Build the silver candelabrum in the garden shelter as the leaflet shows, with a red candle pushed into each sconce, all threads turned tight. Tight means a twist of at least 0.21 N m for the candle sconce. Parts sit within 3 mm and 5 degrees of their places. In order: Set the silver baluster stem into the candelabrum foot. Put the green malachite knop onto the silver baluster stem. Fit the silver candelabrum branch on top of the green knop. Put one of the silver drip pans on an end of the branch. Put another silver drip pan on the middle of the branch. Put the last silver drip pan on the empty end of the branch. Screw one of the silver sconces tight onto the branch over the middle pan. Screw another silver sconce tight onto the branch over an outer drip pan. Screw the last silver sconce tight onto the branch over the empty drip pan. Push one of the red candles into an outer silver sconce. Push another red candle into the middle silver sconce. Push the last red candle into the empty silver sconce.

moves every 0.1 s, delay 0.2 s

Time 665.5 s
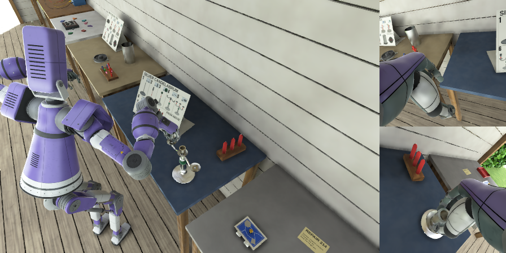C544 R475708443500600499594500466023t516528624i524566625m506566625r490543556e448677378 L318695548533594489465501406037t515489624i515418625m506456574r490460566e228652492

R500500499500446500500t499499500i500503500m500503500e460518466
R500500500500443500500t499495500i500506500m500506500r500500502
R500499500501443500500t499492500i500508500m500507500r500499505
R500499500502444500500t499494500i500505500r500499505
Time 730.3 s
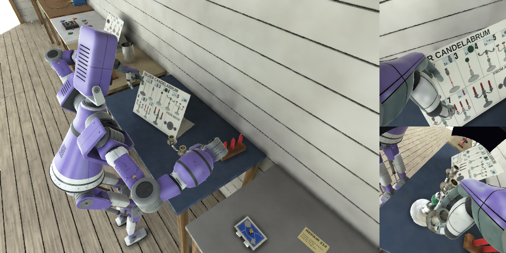C544 R505709403500600500452500588022t513528623i524565625m505564624r490542557e464671343 L417695544523594474423501436037t515489624i515418625m506456574r490460566e311650541

R499500500500524499500
R499500500501523500500
R499499501501523500500
R499499501500523500500
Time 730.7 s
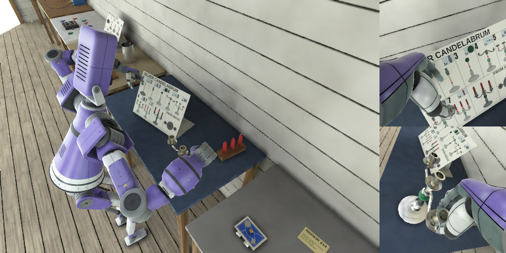C544 R505709402500600500491500600022t514528623i524565625m505564624r490542556e454677337 L417695544523594474423501436037t515489624i515418625m506456574r490460566e311651541

R499499501500523499500e486510495
R500499501500523499500
R500499501500523500500
R500499501500523500500
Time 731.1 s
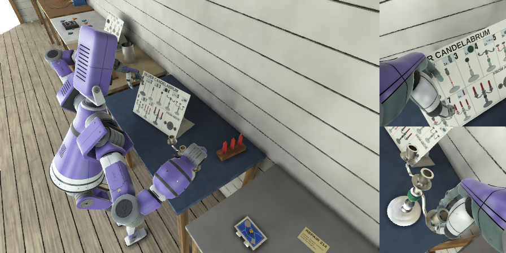C544 R505709402500600500526500597022t514528623i524565625m505564624r490542556e448681334 L417695544523594474423501436037t515489624i515418625m506456574r490460566e311650541

R500499501500523499500e490507497
R500499501500523499500
R500499501500523500500
R500499501500523500500t510530488i497484494m500488495r500501500
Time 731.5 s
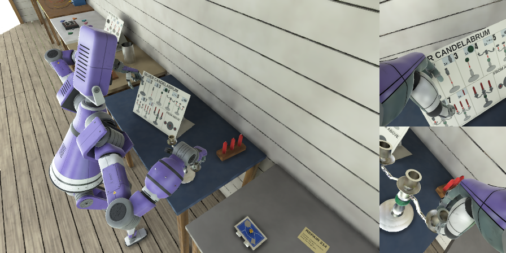C544 R505709402500600500557500582021t512528623i524565625m505564624r490542556e443684333 L416695544523594474423501436037t515489624i515418625m506456574r490460566e311650541

R500499500500523500500
R501499500500522500500
R501499500500518500500e504500501
R500500500500499500500t514531488
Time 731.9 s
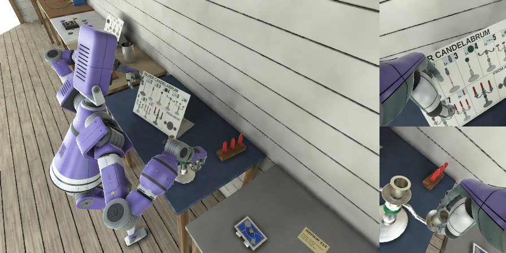C544 R505709402500600500581500558021t510528623i524564625m506565624r490543556e441683332 L416695544523594474423501436037t515489624i515418625m506456574r490460566e311650541

hold
hold
hold
hold
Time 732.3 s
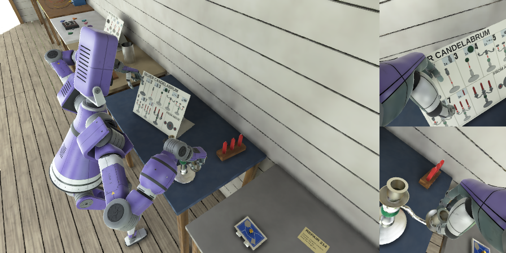C544 R505709402500600500583500556021t511528623i524565625m506564624r490543556e442684332 L417695544523594474423501436037t515489624i515418625m506456574r490460566e311651541

Rt513527490i497485495m500489495
Rt506513497i499493498m500495498
Rt499500500i500501500m500500501
Rt500499500m500501500
Rt501499500i500502500m500502500
Rt502499500i500502500
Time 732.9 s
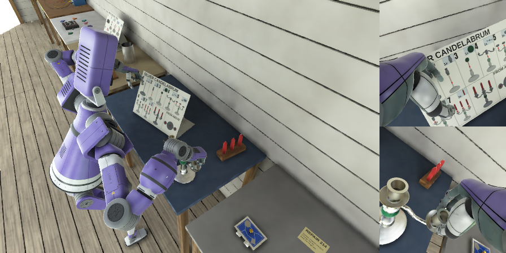C544 R505709402500600500583500556024t510526624i524566625m506566625r490543556e442683332 L417695544523594474423501436037t515489624i515418625m506456574r490460566e311651541

Rt501497500i500504500m500504500
Rt503491500i500508500m500508500r500498504
Rt503493500i500506500r500497506
Rm500504501r500497507
Rt502500501r500499506
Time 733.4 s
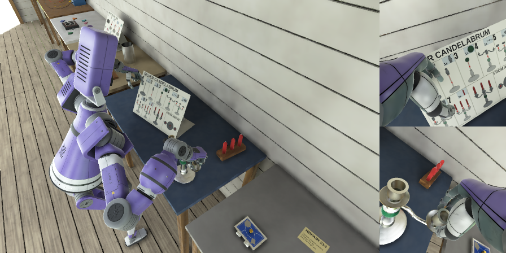C544 R505709403500600500583500556034t512522624i524571625m506571625r490543557e442683332 L416695544523594474423501436037t515489624i515418625m506456574r490460566e311651541

hold
Ri499501501
Rr500500501
hold
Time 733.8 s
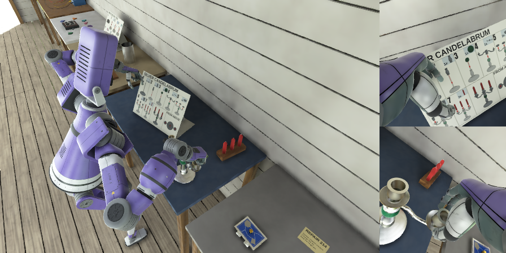C544 R505709403500600500583500556041t515518625i524575625m506575626r490540565e442683332 L416695544523594474423501436037t515489624i515418625m506456574r490460566e311651541

hold
R500493500
R500482500
R507478508500499500500
R516479519500497500500
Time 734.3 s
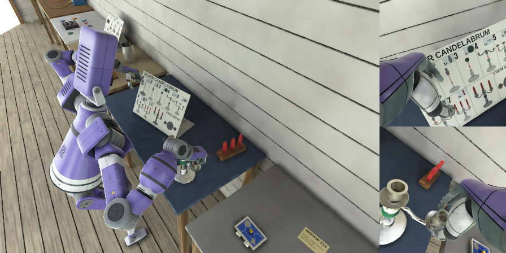C544 R505707402500600500583500556042t515519625i523576626m506575626r490540566e442683332 L416695544523594474423501436037t515489624i515418625m506456574r490460566e311651541

R525488530500495500500
R530499537500493500500
R533508540500491500500
R533512540500491499500
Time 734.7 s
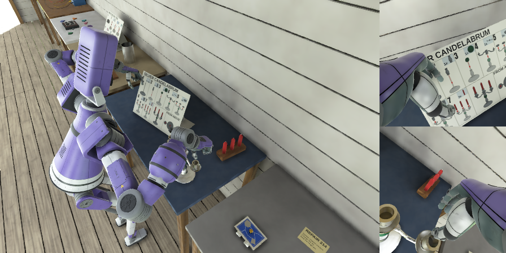C544 R513700412500600500580500561042t515519625i523575626m506575626r490540566e453676336 L416695544523594474423501436037t515489624i515418625m506456574r490460566e311651541

R532514539500491499500e533480528
R533516540501491499500e533481531
R533517539501491499500e531485534
R533520539500491499500e531489538
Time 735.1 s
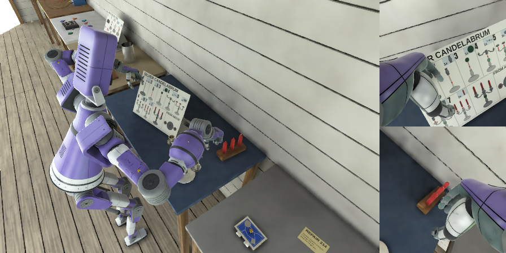C544 R527704429499600499571501571042t515519625i523575626m506575626r490540566e469667348 L416695544523594474423501436037t515489624i515418625m506456574r490460566e311651541

R531520537501491499500e527494540
R529521535501492499500e524498540
R525521529501494499500
R518520521500497499500
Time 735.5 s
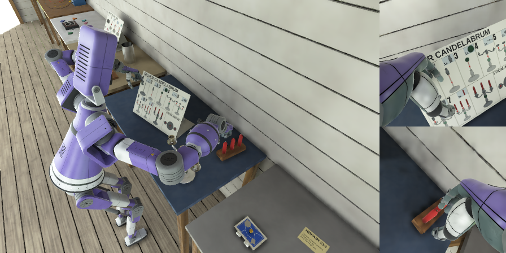C544 R540713446499600500560501580042t515519625i523575626m506575626r490540566e482662364 L416695544523594474423501436037t515489624i515418625m506456574r490460566e311650541

R510514511500499499500
R504506503
hold
hold
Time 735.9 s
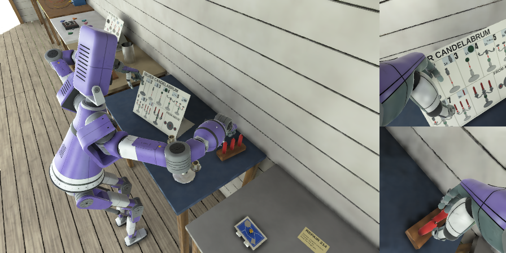C544 R547720454500600500557501582042t515519625i523575626m506575626r490540566e488663376 L417695544523594474423501436037t515489624i515418625m506456574r490460566e311650541

R500507499t500502500i500497500m501499500
R500515499t500504499i500497499
R500520499t501509499i500495499m500496499r500500499
R501522499t500502500i500498500m500499500r500500501
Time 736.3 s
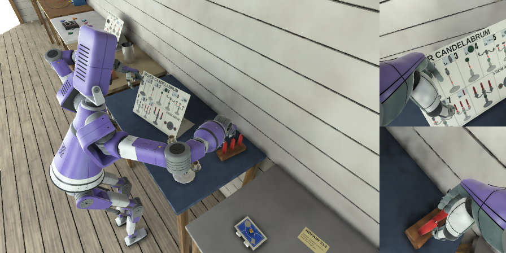C544 R547722454500600500557500582040t515520625i523574626m506574626r490540566e488664376 L416695544523594474423501436037t515489624i515418625m506456574r490460566e311650541

R500523500t500505499i500497500m500497499r500500499
R500522500t500497500i500501500m500500501r500500501
R500518500
R500513500
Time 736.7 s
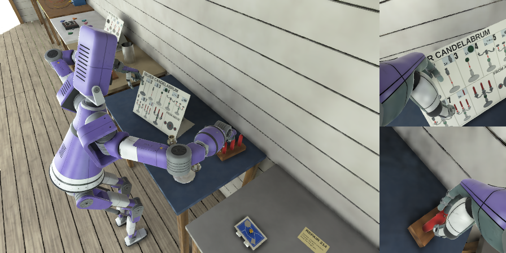C544 R547731454500600500557500582030t515526624i523570625m506572625r490540565e488667377 L417695544523594474423501436037t515489624i515418625m506456574r490460566e311650541

R500507500m500500499
Rm500500499
hold
hold
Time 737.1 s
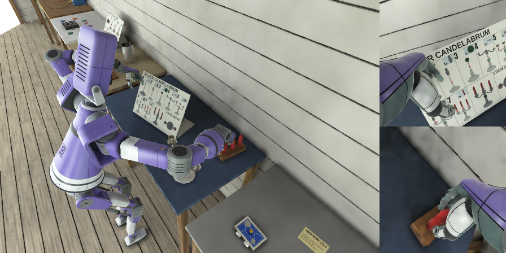C544 R547736453500600500557500582035t515522624i523572625m506572625r490540566e489670378 L417695544523594474423501436037t515489624i515418625m506456574r490460566e311650541

Rt500504500i500496500m500496500
hold
Ri500496500m500496500
Rt500503500i500496500m500496500
Rt500503500i500496500m500496500
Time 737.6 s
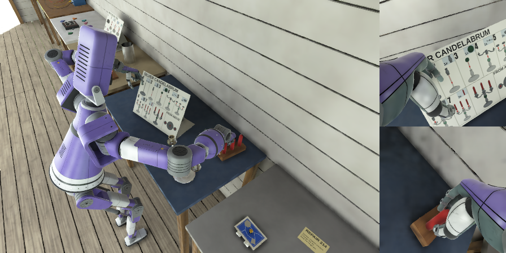C544 R547736453500600500557500582028t515525624i523568625m506569625r490540566e489670378 L416695544523594474423501436037t515489624i515418625m506456574r490460566e311650541

Rt500503500i500496500m500496500
Rt499503500i500496500m500496500
Rt499503500i500496500m500496500
Rt500503500i500496500m500496500
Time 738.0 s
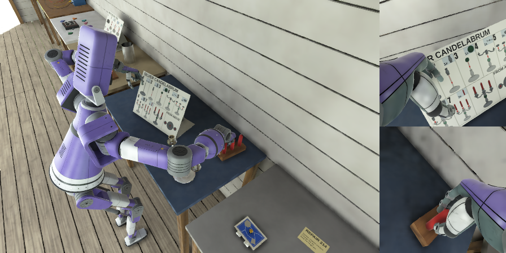C544 R547736453500600500557500582020t516529624i523564625m506564625r490540566e489670378 L416695544523594474423501436037t515489624i515418625m506456574r490460566e311650541

Rt500499500i500495500m500500501
Rt500503499i500499499m500499499
Rt501510498i499498499m500496498r500500498
Rt501513497i499497499m500495498r500500497
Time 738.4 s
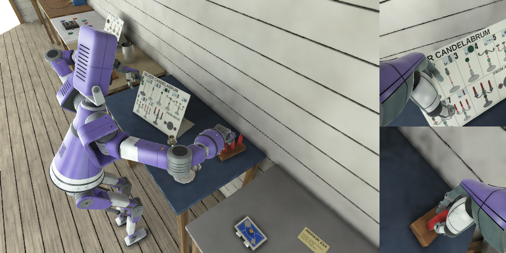C544 R547736454500600500557500582017t515528624i524560626m506561626r490540566e489670378 L416695544523594474423501436037t515489624i515418625m506456574r490460566e311650541

Rt501511497r500500497
Rt501510497i499493498m499494498r500500497
Rr500500497
Rt501511497r500500497
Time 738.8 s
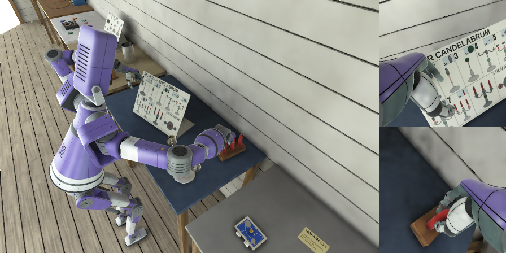C544 R547736453500600500557500582014t515532624i523561626m506561625r490540563e489670378 L416695544523594474423501436037t515489624i515418625m506456574r490460566e311650541

Rm500494498r500500497
Rr500501497
R500494500t501512497r500501497e500494500
R500484500
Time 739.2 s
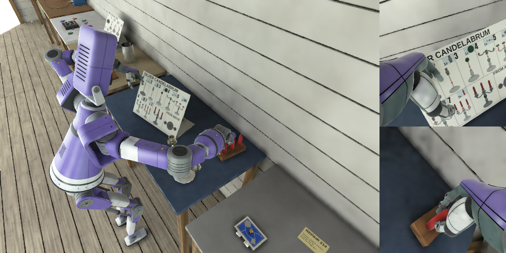C544 R547736453500600500557500582014t515531624i523560625m506560625r490540559e489670378 L416695544523594474423501436037t515489624i515418625m506456574r490460566e311650541

R498471499t501513496m500494497r500501498
R494462495500499500500i499493498
R489457488500497500500r500502499
R481456480500495500500t501514495i499492497m500493497
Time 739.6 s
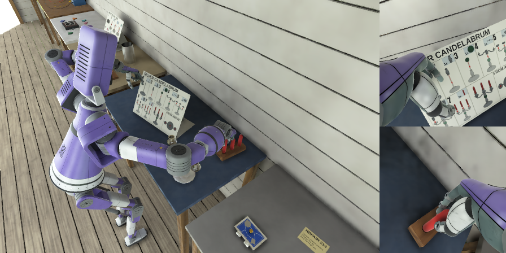C544 R547727453500600500557500582014t515531624i523560625m506560625r490542556e488666376 L417695544523594474423501436037t515489624i515418625m506456574r490460566e311650541

R475460474500495500500
R473463470500495500500
R471466468500494501500t501515496
R470468466500494501500
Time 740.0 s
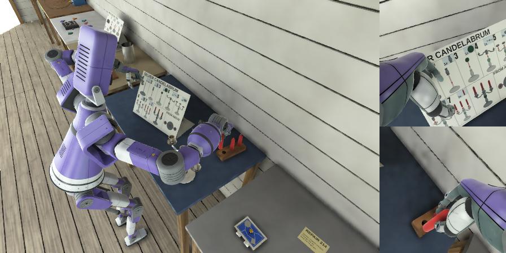C544 R538709444501600500551499586014t515531624i524560625m506560625r490543556e483663365 L417695544523594474423501436037t515489624i515418625m506456574r490460566e311650541

R470469465500494501500
R470471465500494501500
R469472463500494501500
R469474462500495501500
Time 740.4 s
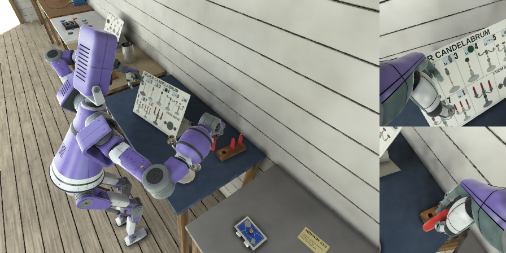C544 R525695429501600501544499590014t515531624i524560625m506560625r490543556e473664352 L417695544523594474423501436037t515489624i515418625m506456574r490460566e311650541

R470476461500495501500
R470479461499494500500
R474486465499495500500e481515487 Le499500500
R480496474e484514490
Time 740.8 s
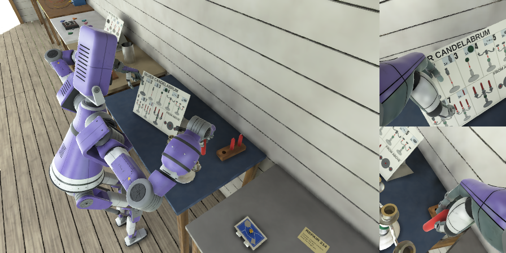C544 R512684413501600502537498593014t515531624i524560625m506560625r490543556e462669342 L417695544523594474423501436037t515489624i515418625m506456574r490460566e311650541

R487501483e487508492
hold
R499500498
R500500500500500501500
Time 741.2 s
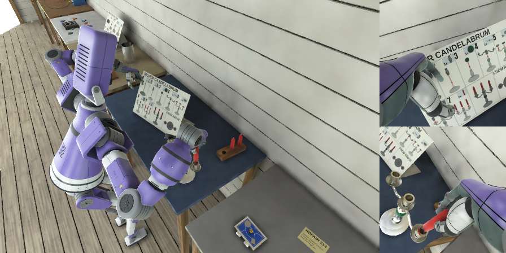C544 R505682403502600501534498594014t515531624i524560625m506560625r490543556e454674337 L416695544523594474423501436037t515489624i515418625m506456574r490460566e311650541

hold
R500501500
R500503500498500500500
R501505500
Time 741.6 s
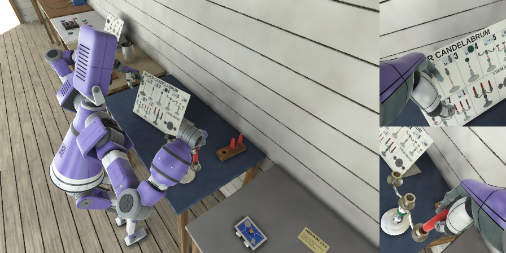C544 R505682403501600501534499594014t515531624i524560625m506560625r490543556e454674337 L417695544523594474423501436037t515489624i515418625m506456574r490460566e311650541

R501506501
R500506500
R499505500
R500505500
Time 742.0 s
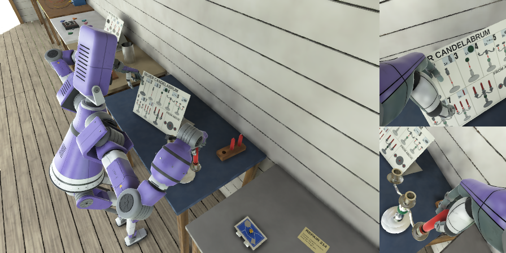C544 R505685403501600499534500594014t515531624i524560625m506560625r490543556e454674337 L417695544523594474423501436037t515489624i515418625m506456574r490460566e311650541

R500506500
R500506500
R500505500
R500505500
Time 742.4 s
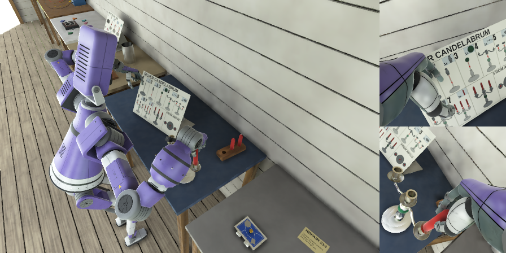C544 R505687403501600500534500594014t515531624i524560625m506560625r490543556e453675336 L417695544523594474423501436037t515489624i515418625m506456574r490460566e311650541

R500505500
R500505500
R500506500
R500506500
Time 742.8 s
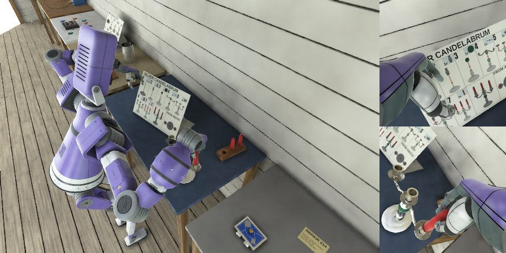C544 R505689403501600500534500594014t515531624i524560625m506560625r490543556e452676335 L416695544523594474423501436037t515489624i515418625m506456574r490460566e311650541

R500505500
R500504500
R500504500
R500503500
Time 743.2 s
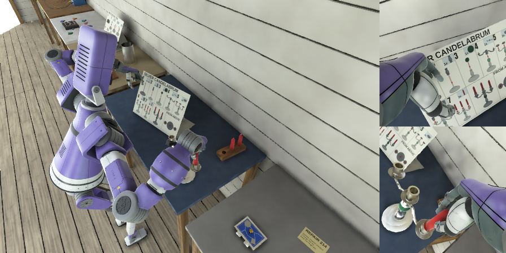C544 R505692403501600500534500594014t515531624i524560625m506560625r490543556e451676335 L416695544523594474423501436037t515489624i515418625m506456574r490460566e311650541

R500500500
hold
hold
hold
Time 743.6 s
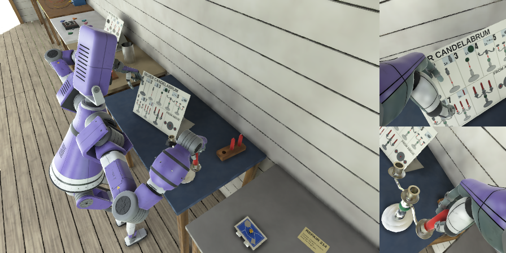C544 R505692403501600500534500594014t515531624i524560625m506560625r490543556e450676335 L416695544523594474423501436037t515489624i515418625m506456574r490460566e311650541

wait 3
Lt500501501i500497501m500500503
Lt500508501i502490501m499498517
Lt500516501i505486501m498483538
Lt500519499i506481498m499450545
Lt500514497i506487497m501446531
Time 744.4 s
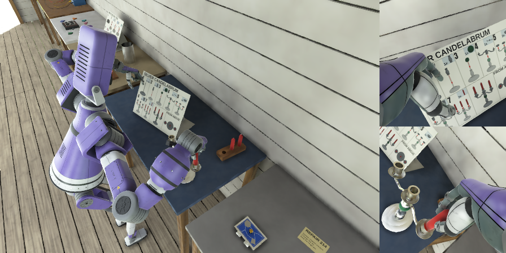C544 R505692403501600500534500594014t515531624i524560625m506560625r490543556e450676335 L416695544523594474423501436042t515492625i516413626m506457580r490460566e311650541

Lt500507498m502459511
Lm501480500
hold
hold
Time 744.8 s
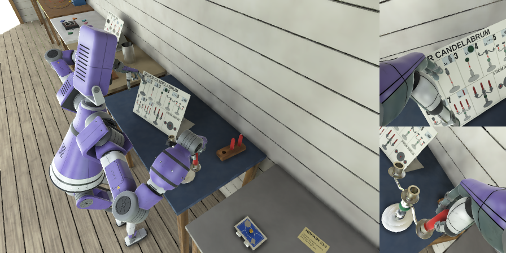C544 R505692403501600500534500594014t515531624i524560625m506560625r490543556e450676335 L416695544523594474423501436096t515511623i523398625m506402627r490460566e311650541

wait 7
Rm500494498
Rt501507498i499497499m500497499
Rt500499500i500501500m499500500
Rm500501500
Rt500499500i500501500m500502500
Rt500498500i500502500m500502500
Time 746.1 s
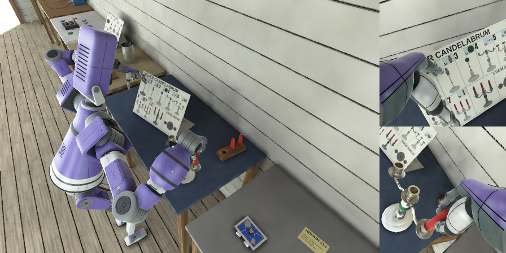C544 R505692403501600500534500594016t515530624i524561625m506561625r490543556e450676335 L416695544523594474423501436096t515512623i523399626m506394625r490460566e311650541

Rt500497500i500503500m500503500
Rt500492500i500510500m500509500r500498504
Rt500494500r500499505
Rr500499505
Rr500499505
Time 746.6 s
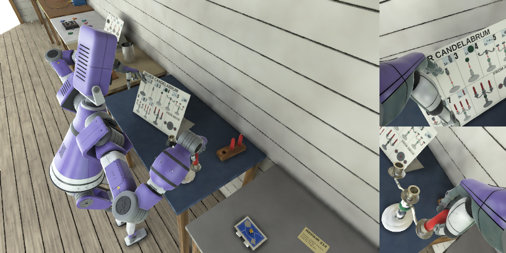C544 R505692403501600500534500594029t515524624i524568625m506568625r490542558e450676335 L416695544523594474423501436096t515512623i523399626m506394625r490460566e311650541

Rr500499505
Rr500499504
hold
hold
